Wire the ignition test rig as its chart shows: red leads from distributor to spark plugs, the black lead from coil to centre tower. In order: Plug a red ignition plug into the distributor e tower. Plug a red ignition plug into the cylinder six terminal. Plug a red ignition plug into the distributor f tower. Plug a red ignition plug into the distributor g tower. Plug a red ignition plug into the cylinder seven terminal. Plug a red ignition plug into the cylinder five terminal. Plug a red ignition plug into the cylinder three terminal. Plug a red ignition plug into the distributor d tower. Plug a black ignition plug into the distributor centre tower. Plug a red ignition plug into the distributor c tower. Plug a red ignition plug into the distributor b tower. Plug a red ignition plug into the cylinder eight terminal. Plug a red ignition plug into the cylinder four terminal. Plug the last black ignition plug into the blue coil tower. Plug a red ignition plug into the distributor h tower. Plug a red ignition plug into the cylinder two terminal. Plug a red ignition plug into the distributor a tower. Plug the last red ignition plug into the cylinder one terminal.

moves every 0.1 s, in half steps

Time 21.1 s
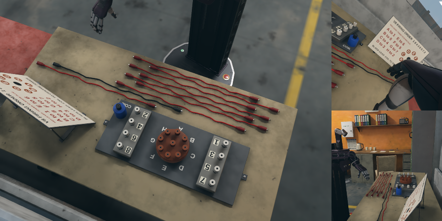C565 R434739460500600500440500420080t513490603i518589604m503590605r489590602l476588586e433693545

R502500499
Rm500499500
Ri498500500m500484499r500491501l500498501
R503498501i496500500m500463488r500464495l502480506
Ri496500500m501454468r502447472l505455497
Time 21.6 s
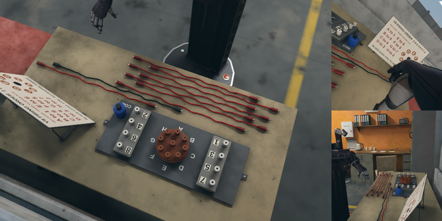C565 R434739460500600500440500420072t513490603i515589604m503560598r489563601l478574591e433693545

Rm502466464r502458456l506450473
Rm501486475r502482464l503470461
Rl502491470
Rm500499495l500500487
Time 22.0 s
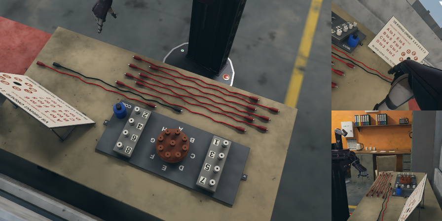C565 R434739460500600500440500420060t513489603i513588604m505537566r492533559l482532553e433693545

Rm500500496r500501496
R502496499r500500498
R502486499r500500498e500488500
R503472501r500500499e500474500
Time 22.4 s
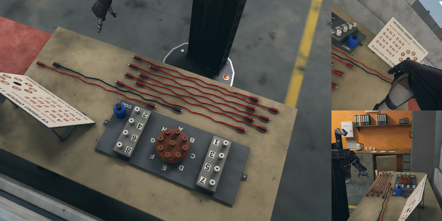C565 R434737460500600500440500420060t513489603i513588604m505537563r492533556l482532551e433693545

R504460499e499460503
R504450499e501454502
R502444499e501452502
R502448499e501454502
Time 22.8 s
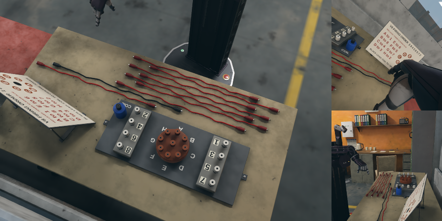C565 R434727460500600500440500420060t513489603i513588604m505537563r492533556l482532551e433684545

R502452499e501458502
R503462501e499464503
R503460501e499462503
R503458501e498458501
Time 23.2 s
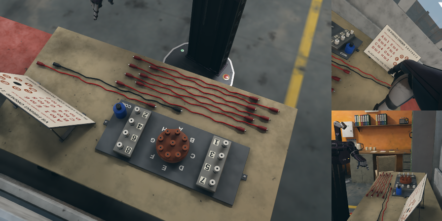C565 R434719460500600500440500420060t513489603i513588604m505537563r492533556l482532551e433675545

R502454499e500454500
R503452498e500452500
R503452498e501454502
R503458501e501460502
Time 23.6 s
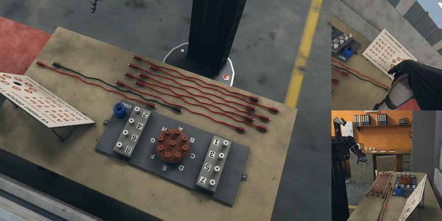C565 R434709460500600500440500420060t513489603i513588604m505537563r492533556l482532551e433666545

R503462501e499464503
R503460501e499460503
R502460499e498458501
R502468499e498462501
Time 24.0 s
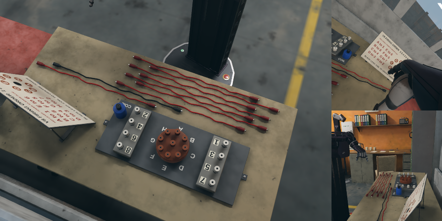C565 R434702460500600500440500420060t513489603i513588604m505537563r492533556l482532551e433657545

Re500476500
R503494501
hold
hold
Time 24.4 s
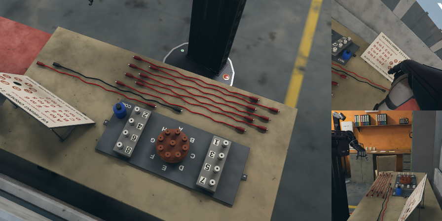C565 R434700460500600500440500420060t513489603i513588604m505537563r492533556l482532551e433654545

hold
B501501501
B504505505
B511513512
R504500492 B518521521
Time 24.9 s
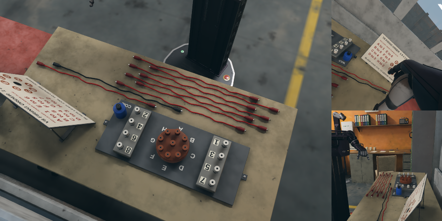C565 R436700457500600499441500419060t513489603i513588604m505537563r492533556l482532551e433654540

B525529529
B530537536
B534543541
B537547545
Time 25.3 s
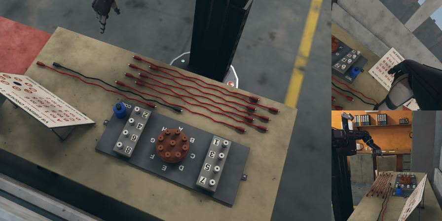C565 R449700424500600500450500413060t513489603i513588604m505537563r492533556l482532551e437654507

B539549548
B541551550
B540550549
B538548546
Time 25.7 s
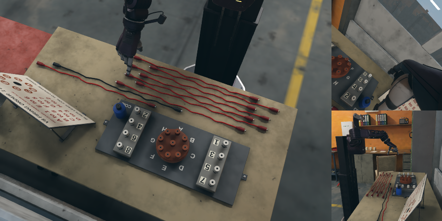C565 R473701382500600500463500407060t513489603i513588604m505537563r492533556l482532551e449654464

B536544543
B533540539
B527534532
B521526525
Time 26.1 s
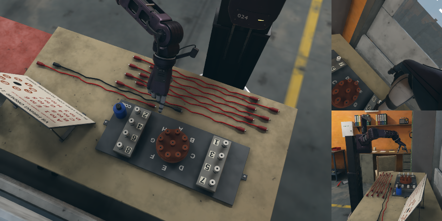C565 R497701352500600500475500403060t513489603i513588604m505537563r492533556l482532551e462654431

B514517517
B508509509
hold
hold
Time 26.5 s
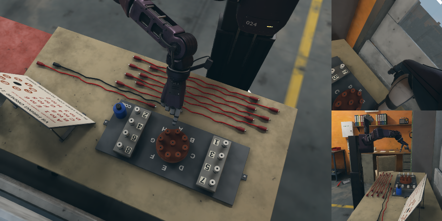C565 R504700344500600500478500402060t513489603i513588604m505537563r492533556l482532551e467654422

hold
hold
hold
hold
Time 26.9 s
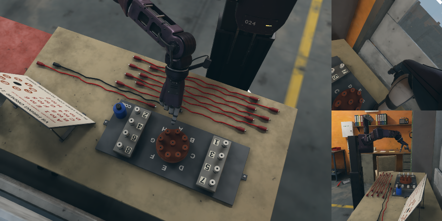C565 R504700345500600500478500403060t513489603i513588604m505537563r492533556l482532551e467654421

hold
hold
hold
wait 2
R504500499
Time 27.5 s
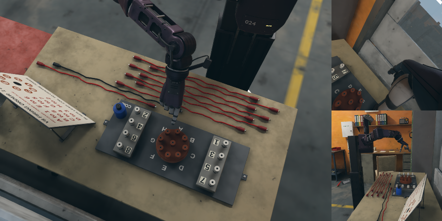C565 R504700345500600500478500403060t513489603i513588604m505537563r492533556l482532551e467654421

R504502499502498499500
R509506499503496498500
R511510498504494495500e500516493
R514514496504494495500e497522492
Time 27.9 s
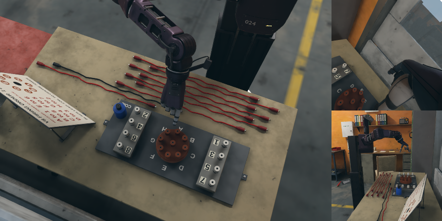C565 R504701345501600501480502402060t513489603i513588604m505537563r492533556l482532551e467655421

R516516494504492492500e497526492
R518520495506490491500e497526492
R521524496508488490500e498534489
R521526496507486488500e499538488
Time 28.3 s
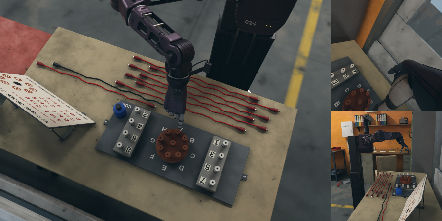C565 R507705344507600506486507401060t513489603i513588604m505537563r492533556l482532551e467661418

R521528496507486486500e499540491
R521530496508486483500e498542494
R521534496508486480500e498550494
R519536497507486478500
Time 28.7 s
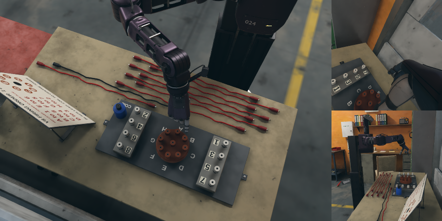C565 R512712343518597514498514401060t513489603i513588604m505537563r492533556l482532551e467670416

R516536499504488478500e501558504
R513538501503488476500e503570505
R508540504504490473500e503572515
R503542505503492472500e506564516
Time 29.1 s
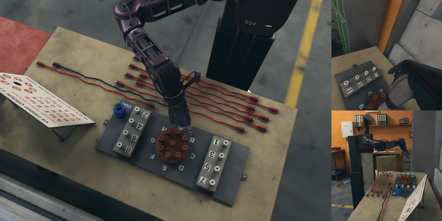C565 R515719343530593519508517402060t513489603i513588604m505537563r492533556l482532551e467682417

R498546508501494473500e506564523
R491546511498498472500e507566532
R481548515498500472500e508564538
R473550521498504472500e510560544
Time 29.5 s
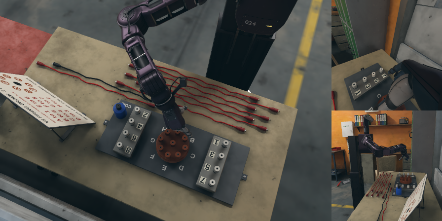C565 R513729345550584521515515402060t513489603i513588604m505537563r492533556l482532551e469695422

R465554526498506475500e512558550
R456556532497510478500e511550555
R448558537496514479500e512546562
R442558543493516483500e515542565
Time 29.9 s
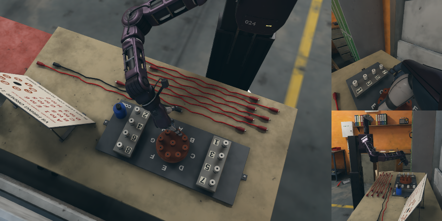C565 R504740350565575515511510401060t513489603i513588604m505537563r492533556l482532551e471706433

R438556551494518487500e514534568
R432554557495520489500e514528568
R428552565497522492500e515520569
R427550571497522495500e514514568
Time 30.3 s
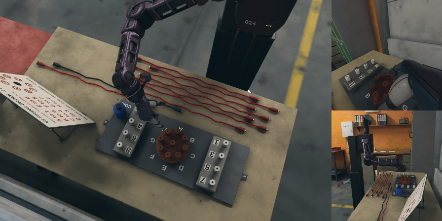C565 R490751361572569502498506400060t513489603i513588604m505537563r492533556l482532551e474712447

R426546576497522499500e513506566
R427540578498522504500
R428534579499522506500
R431528580500520507500
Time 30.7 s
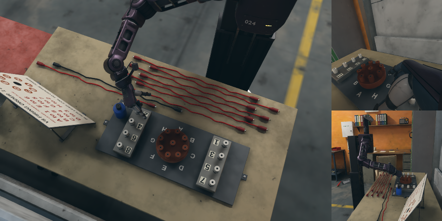C565 R476758374571570491484504401060t513489603i513588604m505537563r492533556l482532551e476712461

R435524579501518509500
R440518576499516510500e508486545
R446512570501514509500e508484540
R451506564502514511500e507484536
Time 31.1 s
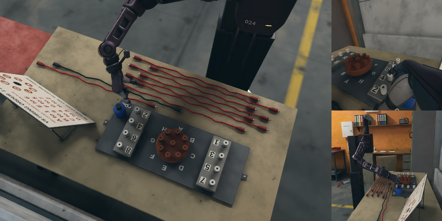C565 R461763391564574481470501405060t513489603i513588604m505537563r492533556l482532551e478709471

R458504557502512511500e506486530
R466502549501510509500e504486524
R472500538502506506500e504488517
R478500529502506506500e501490512
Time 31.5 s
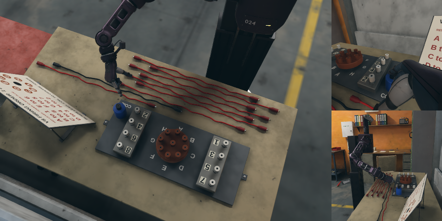C565 R453764401558578477463500407060t513489603i513588604m505537563r492533556l482532551e479707476

R488498518e501494509
R494498509
R499500503501500502500
R502500499
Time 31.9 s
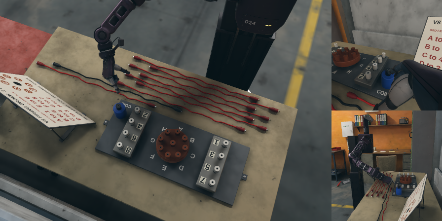C565 R450764404556579476461500408060t513489603i513588604m505537563r492533556l482532551e479706478

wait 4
R503498498
hold
R503498498
R503498498
hold
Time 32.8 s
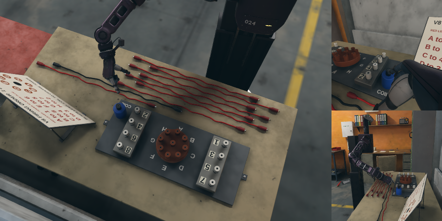C565 R451763404556580476461500408060t513489603i513588604m505537563r492533556l482532551e479706478

hold
R519510492t500503501i499497501
R536522486t500512501i499488501
R552536480i500488501
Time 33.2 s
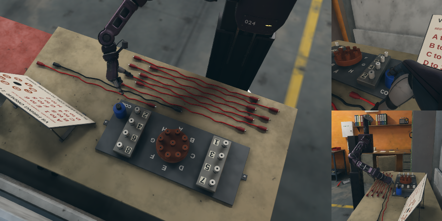C565 R455766402556580476461500408048t513497605i512579606m505537563r492533556l482532551e480707478

R558548478498502501500t500512500i500490500
R555556478500502500500t500511500i500490500
R548558478502500499500t500513500i500490500
R534550482t500512500i500490500
